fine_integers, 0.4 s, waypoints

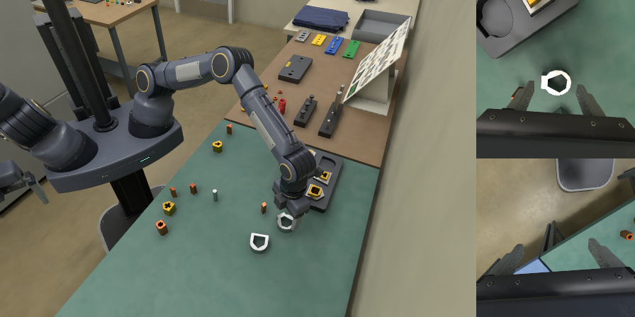R 352 -273 240, 0 0 -100, 0 100 0, 110. L 624 326 54, -1 0 -100, 100 -10 -1, 71. Base. Camera 950 -57 807, -58 38 -72, 55 83 -1
35225,-27294,23959,3,-31395,-9,11000,62445,32577,5363,-23217,-21063,43,7149,0,0,0

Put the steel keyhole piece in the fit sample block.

35209,-27274,23966,2,-31405,-11,11000,62525,32571,3197,-23232,-21130,57,7149,9,-11,-6
